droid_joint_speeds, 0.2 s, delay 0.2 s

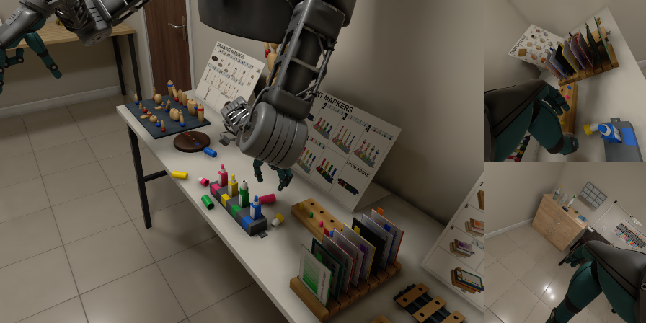R joints 45 36 -42 123 33 -101 52, 511 -141 1303, 0 0 -100, 100 0 0, 96, tips 15 -12 123, 23 106 124, 6 106 125, -10 40 66. L joints 43 15 -127 113 59 -95 -133, 32 121 951, -11 -3 -99, 32 -95 0, 50, tips 15 -14 124, 23 -80 126, 6 -79 125, -10 -41 66. Torso joints 632. Base. Camera 683 706 1585, -57 -62 -54, -74 67 1

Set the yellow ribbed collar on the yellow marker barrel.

[0.00, 0.00, 0.00, 0.00, 0.00, 0.00, 0.00, 0.00, 0.000, 0.000, 0.000, 0.000, 0.000, 0.000, 0.000, 0.000, 0.000, 0.000, 0.000, 0.000, -0.17, -0.12, -0.17, -0.52, -0.13, 0.27, -0.38, 0.48, 0.000, 0.000, 0.000, 0.000, 0.000, 0.000, 0.000, 0.000, 0.000, 0.000, 0.000, 0.000, 0.000, 0.000, 0.000, 0.00]
